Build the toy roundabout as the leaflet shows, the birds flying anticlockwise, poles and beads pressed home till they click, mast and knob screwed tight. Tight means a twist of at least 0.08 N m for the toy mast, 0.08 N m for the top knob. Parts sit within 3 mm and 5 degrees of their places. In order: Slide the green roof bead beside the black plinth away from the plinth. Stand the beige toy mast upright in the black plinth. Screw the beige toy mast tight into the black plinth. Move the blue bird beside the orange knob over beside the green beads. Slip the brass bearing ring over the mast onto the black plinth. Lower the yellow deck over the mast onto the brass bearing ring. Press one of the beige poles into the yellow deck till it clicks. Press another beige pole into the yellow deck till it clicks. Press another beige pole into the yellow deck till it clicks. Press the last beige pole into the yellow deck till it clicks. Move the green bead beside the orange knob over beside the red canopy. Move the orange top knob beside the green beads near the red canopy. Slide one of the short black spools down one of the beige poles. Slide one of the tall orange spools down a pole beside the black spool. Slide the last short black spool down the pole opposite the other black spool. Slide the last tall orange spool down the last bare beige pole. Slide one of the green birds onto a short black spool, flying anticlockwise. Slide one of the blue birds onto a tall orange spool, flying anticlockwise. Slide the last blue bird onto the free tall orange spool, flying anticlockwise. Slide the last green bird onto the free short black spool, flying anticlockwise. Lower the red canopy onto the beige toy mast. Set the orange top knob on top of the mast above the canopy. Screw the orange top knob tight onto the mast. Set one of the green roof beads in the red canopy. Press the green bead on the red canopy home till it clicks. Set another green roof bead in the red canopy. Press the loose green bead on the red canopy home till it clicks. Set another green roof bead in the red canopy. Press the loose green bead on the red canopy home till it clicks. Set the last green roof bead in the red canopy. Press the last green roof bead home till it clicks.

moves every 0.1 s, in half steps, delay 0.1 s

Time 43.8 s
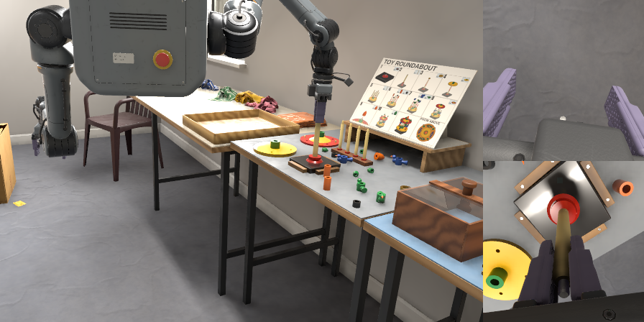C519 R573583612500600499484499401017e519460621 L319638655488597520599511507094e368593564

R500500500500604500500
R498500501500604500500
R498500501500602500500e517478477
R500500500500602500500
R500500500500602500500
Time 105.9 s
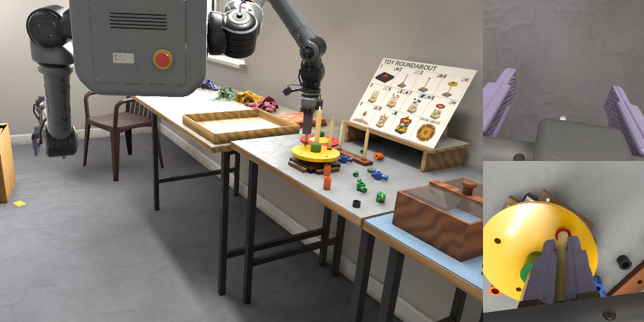C519 R566599625500600500529500596011e520469627 L319638655488597520599511507094e368593564

R500524500
R499516503
R498512501
R498500501
R496488500e500486491
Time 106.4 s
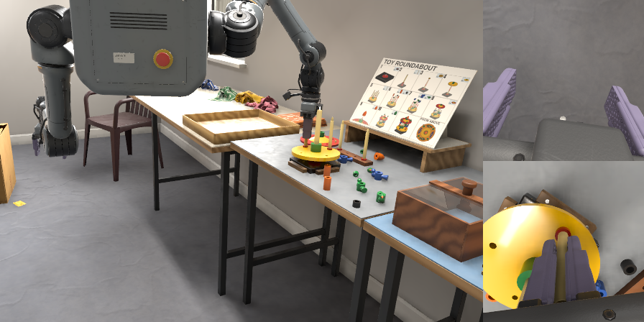C519 R566601625500600499529501596011e521471628 L319638655488597520599511507094e368593564

R498488501e500484491
R501492502
hold
hold
R498502501
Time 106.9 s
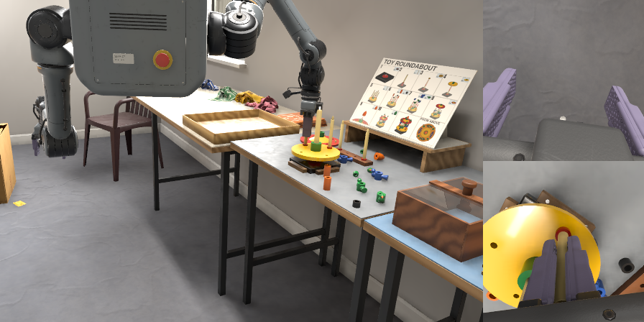C519 R566599625500600500529500596011e521469627 L319638654488597520599511507094e368593564

R498506501499500498514
hold
R501502502500500500500
R501500502
hold
